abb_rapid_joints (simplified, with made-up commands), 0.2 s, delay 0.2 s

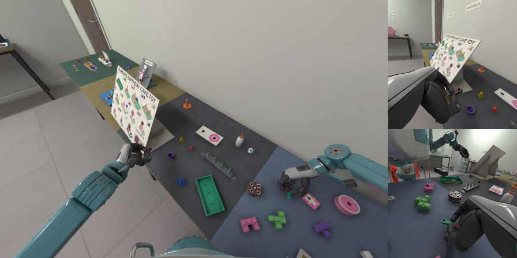R joints 32 61 -50 70 116 -80 -73, 324 -375 14, -48 16 -86, 33 95 0, 0, tips 18 35 106, 19 56 108, 7 44 69. L joints -3 33 -23 137 -5 -63 98, 430 172 143, 45 -57 -68, -79 -62 -1, 0, tips 18 -35 106, 19 -56 108, 7 -44 69. Torso joints 329. Base. Head 0 48. Camera 139 0 604, 67 0 -74, 0 -100 0
T_ROB_R: MoveAbsJ [32.4,60.9,-49.7,69.5,116.2,-80.0,-73.1], v10, fine, tool0;
T_ROB_R: g_MoveTo 0.0;
T_ROB_R: Set_thumb [18.0,35.2,106.1];
T_ROB_R: Set_index [18.6,56.0,107.9];
T_ROB_R: Set_middle [6.6,43.5,69.2];
T_ROB_L: MoveAbsJ [-3.3,32.9,-22.6,136.7,-5.5,-63.4,97.5], v10, fine, tool0;
T_ROB_L: g_MoveTo 0.0;
T_ROB_L: Set_thumb [17.8,-35.1,106.2];
T_ROB_L: Set_index [18.6,-55.8,107.8];
T_ROB_L: Set_middle [6.6,-43.6,69.3];
Set_torso [329.5];
Set_base [0.0,0.0,0.0];
Set_head [0.0,48.0];

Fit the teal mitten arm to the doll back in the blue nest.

T_ROB_R: MoveAbsJ [33.7,68.3,-48.2,84.1,123.4,-72.0,-51.9], v300, fine, tool0;
T_ROB_R: Set_thumb [18.0,36.7,105.5];
T_ROB_R: Set_index [18.6,55.2,106.9];
T_ROB_R: Set_middle [6.5,43.4,69.5];
T_ROB_L: g_MoveTo 0.3;
T_ROB_L: Set_thumb [17.8,-36.6,105.7];
T_ROB_L: Set_index [18.9,-53.8,106.6];
T_ROB_L: Set_middle [6.6,-43.5,70.0];
Set_head [0.1,48.0];
